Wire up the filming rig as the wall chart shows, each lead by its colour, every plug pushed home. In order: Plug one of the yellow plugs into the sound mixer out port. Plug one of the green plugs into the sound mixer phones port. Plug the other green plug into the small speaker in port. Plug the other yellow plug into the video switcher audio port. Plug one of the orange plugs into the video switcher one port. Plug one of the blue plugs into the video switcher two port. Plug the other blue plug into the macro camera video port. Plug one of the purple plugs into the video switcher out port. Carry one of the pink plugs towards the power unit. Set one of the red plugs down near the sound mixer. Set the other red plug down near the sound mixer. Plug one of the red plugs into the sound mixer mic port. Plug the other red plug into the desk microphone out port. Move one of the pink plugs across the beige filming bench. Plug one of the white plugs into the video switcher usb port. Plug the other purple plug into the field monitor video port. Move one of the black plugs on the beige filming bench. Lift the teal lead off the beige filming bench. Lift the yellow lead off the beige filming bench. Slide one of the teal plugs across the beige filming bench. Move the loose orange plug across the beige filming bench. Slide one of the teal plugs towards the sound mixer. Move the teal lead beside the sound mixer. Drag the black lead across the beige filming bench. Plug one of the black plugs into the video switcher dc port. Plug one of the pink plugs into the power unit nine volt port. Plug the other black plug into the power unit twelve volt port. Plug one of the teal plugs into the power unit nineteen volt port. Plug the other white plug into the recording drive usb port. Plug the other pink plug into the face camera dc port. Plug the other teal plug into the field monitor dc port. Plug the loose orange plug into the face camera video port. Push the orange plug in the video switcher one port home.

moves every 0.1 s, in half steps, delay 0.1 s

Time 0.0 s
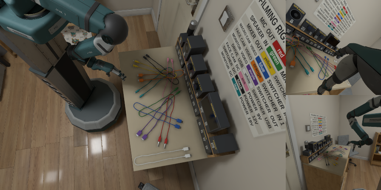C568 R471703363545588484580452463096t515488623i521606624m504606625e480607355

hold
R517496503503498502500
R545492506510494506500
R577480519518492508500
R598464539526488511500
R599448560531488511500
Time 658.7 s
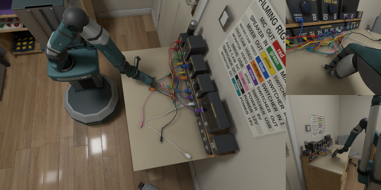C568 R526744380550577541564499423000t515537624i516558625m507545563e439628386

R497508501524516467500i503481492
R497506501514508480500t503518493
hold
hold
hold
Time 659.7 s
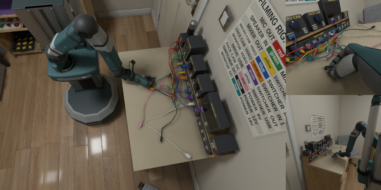C568 R526744381571554545553500415001t515536624i516559626m507545563e446635385

hold
hold
hold
R504500493500500500500
R508500486500502500500i500499499
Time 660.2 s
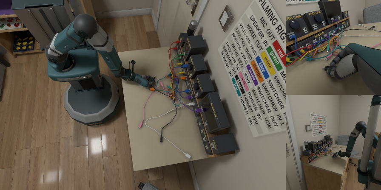C568 R526744381571554545553500415002t515535624i516560625m507545563e446635385

R510500483500502500500t500501500
R509500484500502500500
R508500486500502500500t499502500
R508500486500502500500
Rt499502499
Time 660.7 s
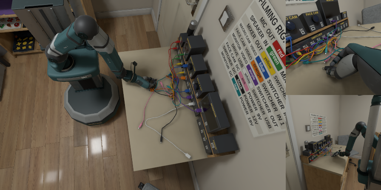C568 R529744377572554543551500414002t515535624i516560625m507545563e446635384

Rt499502499
R499502497
Rt499502499
hold
R500500500
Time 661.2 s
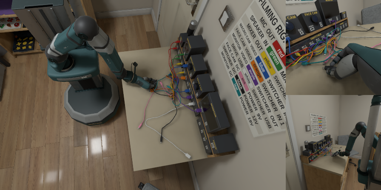C568 R529745376572555543551500414002t516535624i516560625m507545563e446635383

Rt499501500m500499511
R504500493500502500500t500504499i501496499m500499509
R510500483t500506498i501494498m500500503
R513500478500504500500t500504499i500495499m500500497
R512500479t500501500i500498500
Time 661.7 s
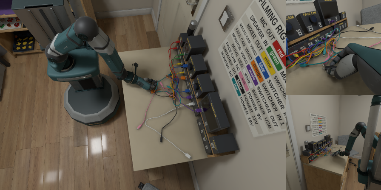C568 R530745374573555542550500413000t515537623i516559625m507544569e447636383

R508500486500502500500i500499500m500500498
Rt500502500i500498500m500501500
Ri500498499
hold
Rm499500501
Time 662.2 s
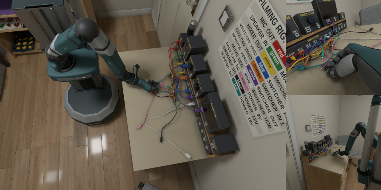C568 R532745372573555541548500413001t516535624i516559625m507544567e447636382

Rt500502500i500499500m499500502
hold
Rt499501500i500499500m500500502
Rt499502499m500500502
Rt500507498i501493498
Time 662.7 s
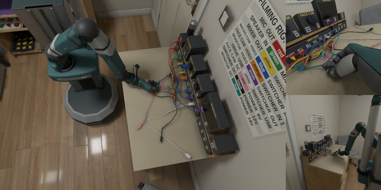C568 R532744372573555541548500413001t516536624i516560625m506544569e447636382

Rt501514495i502486495m500500499
Rt501517494i503484494m500500497
hold
Rm500500497
Rt500509497i501491497m500500497
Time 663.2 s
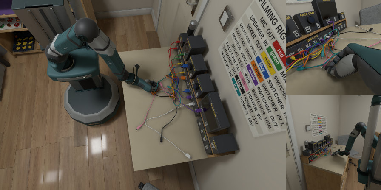C568 R532745371573555541548500413000t516537624i516558625m506544567e447636382

Rm500500497
R500498500
R497482498m500501498
R493464496
R492450498
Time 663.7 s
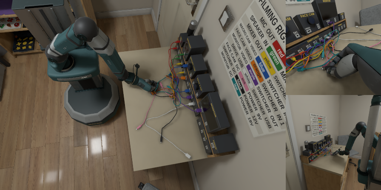C568 R531742371573555540548500412000t516537624i516558625m506544564e446635382

R494444499500500500500
R497434498
R497426498
R497434498
R498448499500500500500
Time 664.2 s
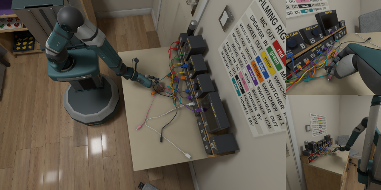C568 R530726371574555540548500412000t515537624i516558625m506545563e434625384

R500470500
R500488500
hold
hold
hold
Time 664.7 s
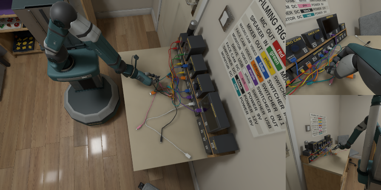C568 R530721371573555540548500412000t515537624i516558625m506545563e428621385

hold
hold
R503500471506508501500
R507502441513516505500
R510504420516522509500
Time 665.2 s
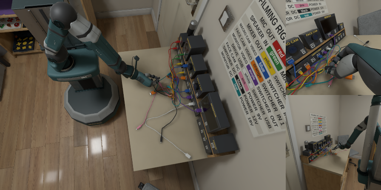C568 R530721367575554539545503411000t515537624i516558625m506545563e428622385

R513504410517524510500t501511496i502489496
R515506407520524509500t501513495i502487495
R518506406520524509500t502516494i503485494
R522508406520524509500t502518493i503482493
R524510407520524509500t502520492i504480492
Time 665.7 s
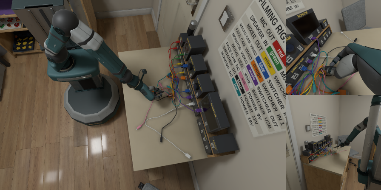C568 R535722345577555532524522405000t516538624i516558625m506545563e431624378

R526512411518522508500t502522491i504478491
R528510417518522508500
R537512424518520508500t504522491
R547514432521520508500
R558518448521516508500
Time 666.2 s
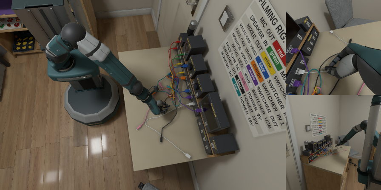C568 R545726324578556527504540408000t515538624i516557625m506545563e437632370

R563518463518512508500
R563518476515510506500
R560520484511508504500
R556520496508502502500
R553522505503498502500
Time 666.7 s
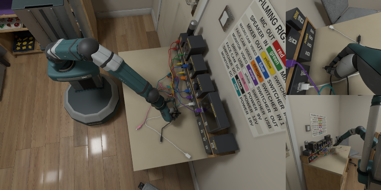C568 R561731317578557528492553415000t516538624i516557625m506545563e449646364

R545520510
R534516509500498500500
R520510505498498499500
Rt502516494i503485494
Rt501509497i501491497m500501499
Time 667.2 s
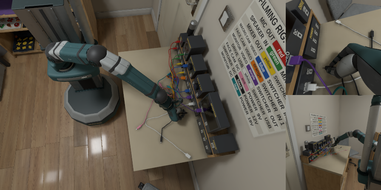C568 R570735319576557530494553416000t516538624i516557625m506545563e456657363

hold
R503500502t501510497
R521506508498498496500
R539516513497496494500
R547518514495494493500t501511496i502490496
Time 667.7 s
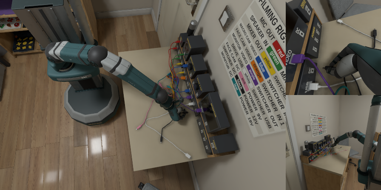C568 R573736320577556531496553415000t516537624i516558625m506546562e457658364

R542516511497496494500m500499501
R525508508499498495500t501510497i502491497
Rt501512496i502488496
Rt500510497i501490497
R500500500
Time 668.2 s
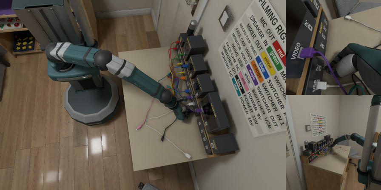C568 R580739323578553532500551414000t516537624i516558625m506545563e461666364

hold
hold
hold
hold
hold
R504500500497500494500t501512496i502488496
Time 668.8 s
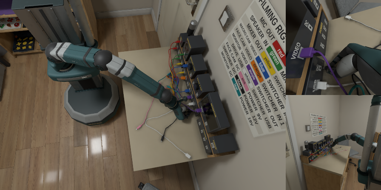C568 R580739323578553532500551414000t516537624i516558625m506545563e461666364

R508500502495500488500t501513495i502487495
R510500503496500491500
R511498502
R511500502
R511500502
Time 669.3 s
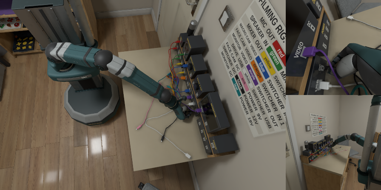C568 R582739323581549531503549413000t516537624i516558625m506545563e461667365

R511498502500500500500
R511498504t501515495i502486495
R513500505498498499500t502518493i503483493
R513500505t503521492i504480492
R515500506t503523491i504477490
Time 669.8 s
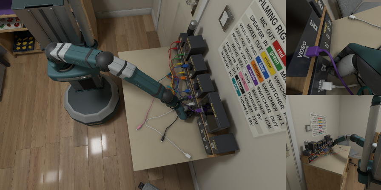C568 R584738323581550531503549413000t514538624i516558625m506545563e462670365

R517498507t504525489i504474488
R517498507t505527487i501471485
hold
R511502509500498500500t509526488
hold
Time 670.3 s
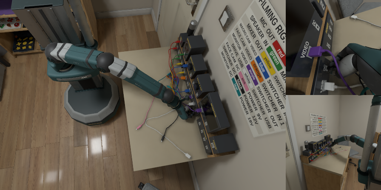C568 R586738323581549532504549413000t509541622i517558625m506545563e463672365

hold
R508502510
R508504510
R510504511
R512504512
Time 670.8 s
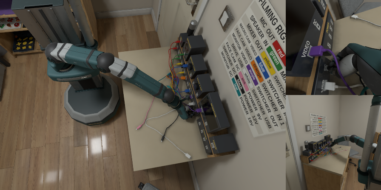C568 R586738324581549532504549413000t509540623i517558625m506545563e463672365

hold
hold
R508502510i504472486
R506502506t508518493i502479491m500500502
R505502503t507502499i500494497m500500504
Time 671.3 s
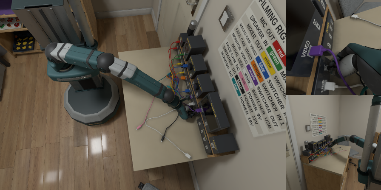C568 R586738324581549532504549413000t509540623i518558625m506545563e463673365

R502498501500500500500t506490502i497504500m500499510
R494496499t506487502i492512501
R482490499t503487502i495510502m500499507
R473482496500502500500t501494501i496509502
R466474494t500497500i496504500m500500501
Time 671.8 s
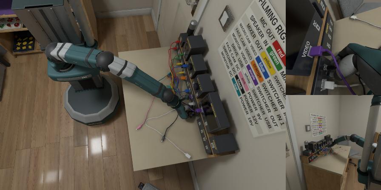C568 R585737324581549532504549413011t516529624i516565626m506543574e463670365

R458470496500502500500i500499500
R453468498500502500500
R452470500500502500500t499500500i501497500
R458474501502502501500t499501500
R475484499t500502500
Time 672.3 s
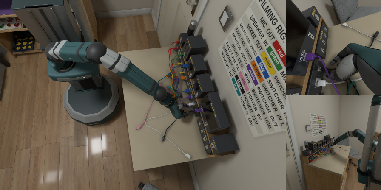C568 R573729323582549529502549413012t515527624i515565626m506543574e456655365

R491494499
R498502499500500500500t500501500
R500500500
hold
R496498500
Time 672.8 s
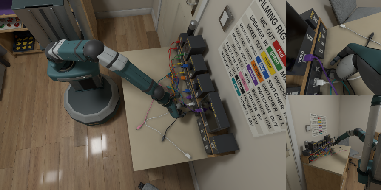C568 R571728322582549529501549413010t515529624i516564626m506543574e454651366

R475500495500502500500
R452498491499504502500
R436494495498502503500
R433490507494496506500
R435482527488486512500
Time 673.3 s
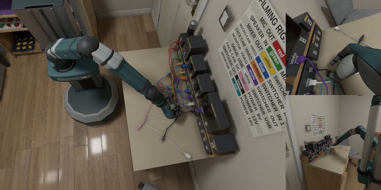C568 R561727321582551527499548412010t515529624i516564626m506543574e449645366

R439472545483474520500
R438462563480464526500
R432458576477458528500
R428456583476452530500
R431458582477452528500
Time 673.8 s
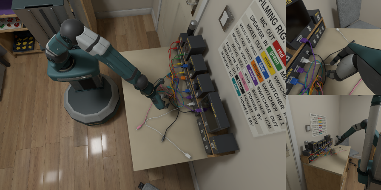C568 R543720336562570537517534407010t515529624i516564626m506543574e437630373

R443464569481458524500
R459474555487468518500
R478486534494482510500
hold
R501500505501498503500
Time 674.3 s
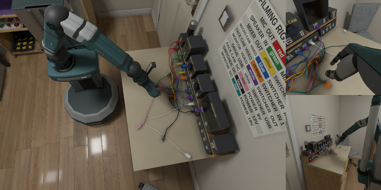C568 R530714349540582540537526411010t515529624i516564626m506543574e425620380

hold
hold
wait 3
R502500501
hold
hold
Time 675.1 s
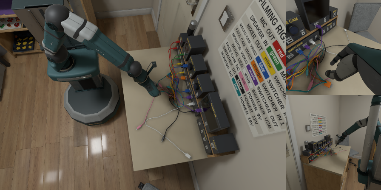C568 R531714349539583541537527411010t515529624i516564626m506543574e425621380

hold
B503500500
B510500500
B521500500
B533500500
